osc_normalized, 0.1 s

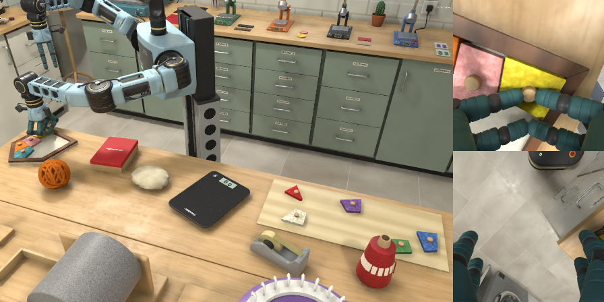R 470 -221 217, 0 0 -100, 0 100 0, 112, tips 19 -66 131, 19 66 131, -19 66 131, -19 -66 131. L 554 30 14, -4 3 -100, -64 -77 0, 9, tips 18 13 108, 19 -12 108, -19 -6 108, -19 6 108. Base. Camera 498 1482 851, -36 -73 -58, -89 45 0

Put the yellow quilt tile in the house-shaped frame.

[0.000, 0.000, 0.000, 0.000, 0.000, 0.000, -1.00, 0.000, 0.000, 0.000, 0.000, 0.000, 0.000, 0.000, 0.000, 0.000, 0.000, 0.000, 0.000, -0.001, -0.001, -0.009, 0.000, 0.000, 0.000, 1.00, 0.000, 0.000, 0.000, 0.000, 0.000, 0.000, 0.000, 0.000, 0.000, 0.000, 0.000, 0.000, 0.000, 0.000, 0.000]
